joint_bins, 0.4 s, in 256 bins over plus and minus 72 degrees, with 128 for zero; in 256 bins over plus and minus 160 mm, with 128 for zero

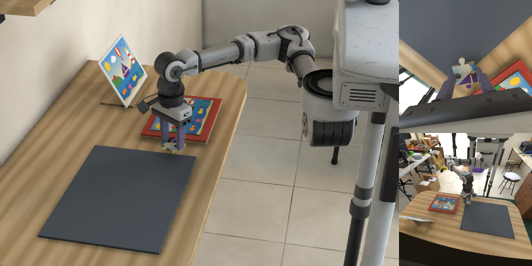R joints 79 95 -86 119 -84 91 -15, 641 -138 63, 0 1 -100, 82 -57 0, 48. Torso joints 611. Base. Camera 312 1278 1030, 15 -83 -54, -99 -17 -2

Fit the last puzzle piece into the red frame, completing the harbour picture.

136 130 126 120 129 126 182 89 128 128 128 128
